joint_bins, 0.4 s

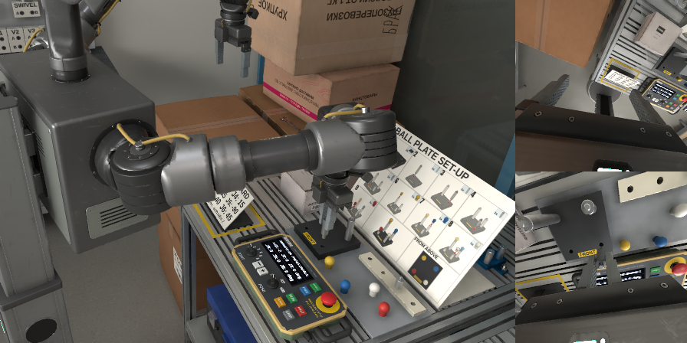R joints 100 29 -114 94 -71 7 -14, 551 -245 108, 0 0 -100, -21 -98 0, 17. L joints 130 18 -115 85 -84 38 151, 551 189 376, 0 0 -100, 0 -100 0, 110. Torso joints 714. Base. Camera -219 -889 862, 54 65 -53, 79 -61 6

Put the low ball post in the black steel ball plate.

119 127 126 124 134 121 126 0 128 128 128 128 128 128 128 255 128 128 128 128
